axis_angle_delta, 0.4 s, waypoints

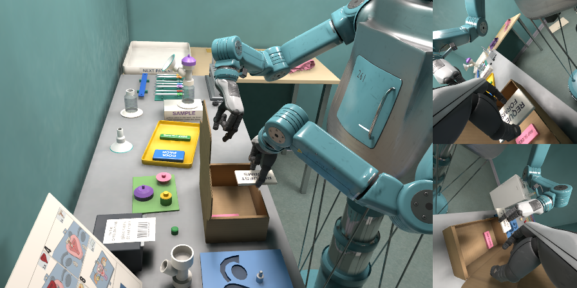R 484 -65 211, 34 1 -94, -27 96 -9, 26, tips 15 18 124, 15 75 126, 6 43 74. L 419 73 162, 17 -1 -99, 7 100 0, 34, tips 15 -12 125, 16 -79 126, 6 -44 66. Base. Camera 681 766 684, -19 -84 -52, -98 18 6

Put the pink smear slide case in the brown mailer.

right position: 3.1 -8.6 4.7; rotation: -0.26 0.63 0.74 15.6; thumb: 0.0 0.0 0.0; index: 0.0 0.0 0.0; middle: 0.0 0.1 -0.1
left position: 4.6 -8.7 -5.6; rotation: -0.09 -0.80 -0.59 0.8; gripper: 1.9; thumb: 0.0 -0.6 0.0; index: 0.0 0.6 0.0; middle: 0.0 0.0 0.1
base: 0.0 0.0 0.0
